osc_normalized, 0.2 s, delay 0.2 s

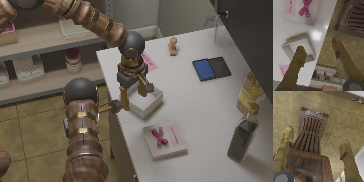R 365 -23 279, 0 0 -100, 0 -100 0, 100. L 544 181 157, 2 -9 -100, -86 -51 3, 58. Camera 294 -599 1227, 20 59 -78, 96 -29 2

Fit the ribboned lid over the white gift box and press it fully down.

[0.000, 0.000, 0.000, 0.000, 0.000, 0.000, -1.00, 0.108, -0.137, -0.073, -0.015, -0.014, -0.231, 0.01]
